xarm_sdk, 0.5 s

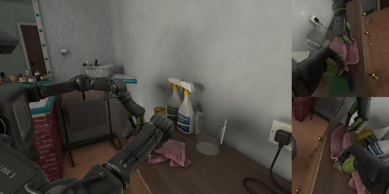R 528 -239 16, 2 3 -100, 34 94 3, 0, tips 17 45 121, 24 59 125, 6 58 124, -10 43 56, -22 42 51. L 534 -80 67, 2 -3 -100, -48 87 -4, 0, tips 15 -42 123, 23 -58 125, 4 -55 124, -10 -44 56, -22 -42 51. Camera 282 -696 427, 43 86 -29, 89 -45 -2
right.set_servo_cartesian([527.9, -239.1, 16.5, 178.3, 0.5, 160.1])
right.set_gripper_position(0)
right.move_thumb(16.6, 44.9, 121.3)
right.move_index(23.7, 59.4, 124.9)
right.move_middle(6.4, 58.2, 124.2)
right.move_ring(-10.0, 42.7, 56.1)
right.move_little(-22.0, 41.7, 51.0)
left.set_servo_cartesian([533.6, -79.9, 67.5, -177.9, 0.2, -151.1])
left.set_gripper_position(0)
left.move_thumb(14.9, -41.6, 122.5)
left.move_index(22.9, -57.5, 125.1)
left.move_middle(4.3, -55.4, 123.7)
left.move_ring(-9.8, -43.5, 55.7)
left.move_little(-21.9, -42.0, 50.9)

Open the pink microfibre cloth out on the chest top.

right.set_servo_cartesian([528.7, -240.3, 46.4, 178.5, 0.5, 160.1])
right.move_thumb(18.7, 65.9, 110.3)
right.move_index(21.1, 44.6, 118.9)
right.move_middle(5.5, 46.3, 118.2)
right.move_ring(-10.4, 42.8, 56.0)
right.move_little(-21.6, 41.7, 51.0)
left.set_servo_cartesian([533.6, -80.0, 67.6, -177.9, 0.2, -151.1])
left.move_thumb(18.5, -66.3, 110.6)
left.move_index(20.5, -42.5, 118.9)
left.move_middle(4.8, -43.7, 117.7)
left.move_ring(-9.9, -43.7, 55.4)
left.move_little(-21.5, -41.5, 51.5)
